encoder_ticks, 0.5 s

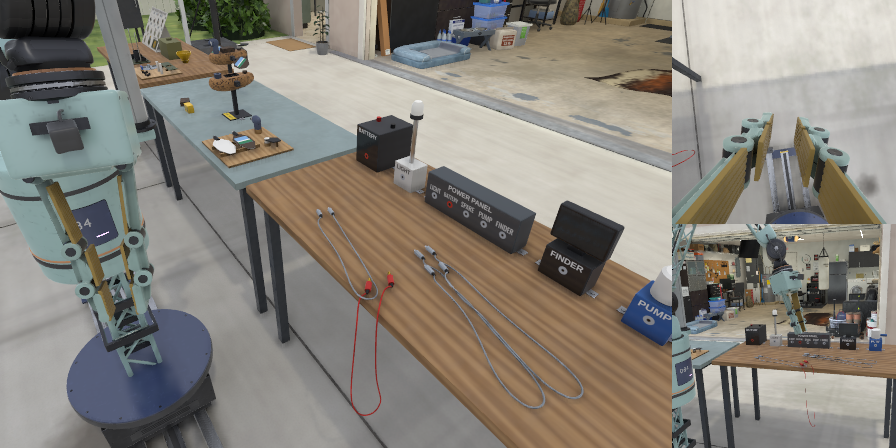R joints -4 24 121 -18 19 36, 743 20 367, 30 -8 -95, -27 -96 -1, 28. Torso joints 248. Base. Camera 1209 23 742, -67 47 -57, 57 82 0
1999,2325,3422,1845,2263,2459,28,248,0,0,2048

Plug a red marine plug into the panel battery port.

1915,2349,3473,1697,2173,2460,28,248,0,0,2048
